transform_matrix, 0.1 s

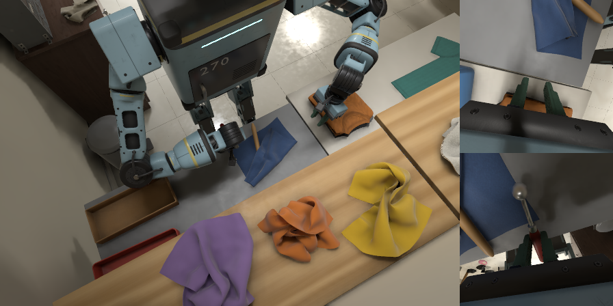R 177 -76 33, -33 6 -94, -17 -99 0, 18. L 293 242 108, 0 -25 -97, -100 -1 0, 30. Base. Camera 610 -234 1045, -35 13 -93, 47 88 -6
right matrix: 0.928 -0.168 -0.334 0.177 -0.158 -0.986 0.059 -0.076 -0.339 -0.002 -0.941 0.033; gripper: 0.018
left matrix: 0.013 -1.000 -0.002 0.293 -0.969 -0.012 -0.248 0.242 0.248 0.005 -0.969 0.108; gripper: 0.030
base: 0.000 0.000 0.000

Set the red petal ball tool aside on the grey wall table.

right matrix: 0.938 -0.076 -0.339 0.198 -0.071 -0.997 0.027 -0.091 -0.340 -0.001 -0.940 0.048; gripper: 0.013
